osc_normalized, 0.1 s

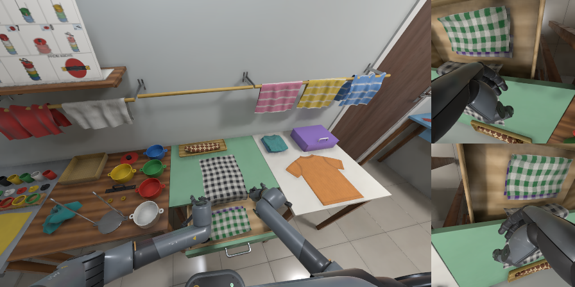R 510 -288 855, 86 -32 -41, -18 55 -81, 33, tips 17 22 123, 26 72 125, 6 72 125, -13 41 66. L 480 63 852, 80 45 -40, 9 57 82, 34, tips 17 -22 123, 26 -72 124, 6 -72 125, -13 -40 67. Base. Head -6 45. Camera 131 -8 1606, 71 -7 -70, -10 -100 0

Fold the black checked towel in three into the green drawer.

[0.004, -0.004, 0.006, 0.062, 0.008, -0.090, 0.30, 0.000, 0.000, 0.000, 0.000, 0.000, 0.000, 0.000, 0.000, 0.000, 0.000, 0.000, 0.000, 0.006, 0.000, 0.012, -0.056, 0.008, 0.084, 0.30, 0.000, 0.000, 0.000, 0.000, 0.000, 0.000, 0.000, 0.000, 0.000, 0.000, 0.000, 0.000, 0.000, 0.000, 0.000, 0.000, 0.000]
